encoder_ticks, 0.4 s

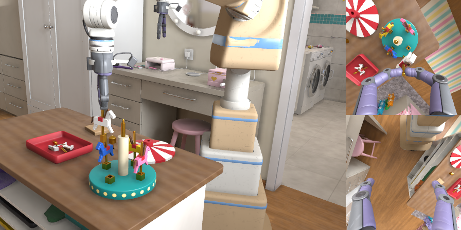R joints 127 23 -103 105 -83 32 80, 364 -186 1093, 0 0 -100, 0 100 0, 126, tips 0 -74 146, 0 74 147. L joints 113 62 -128 70 -77 16 31, 377 566 940, 0 0 -100, -43 90 0, 3, tips 0 10 129, 0 -9 130. Torso joints 523. Base. Camera 96 1317 1177, 12 -95 -30, -99 -14 5
3490,2311,876,3244,1103,2412,2961,126,0,-74,146,0,74,147,3339,2753,596,2839,1173,2230,2404,3,0,10,129,0,-9,130,523,0,0,2048

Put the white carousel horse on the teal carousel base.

3490,2311,875,3243,1103,2412,2959,126,0,-74,146,0,74,147,3223,2794,601,2847,1285,2197,2411,0,0,8,127,0,-4,127,523,0,0,2048
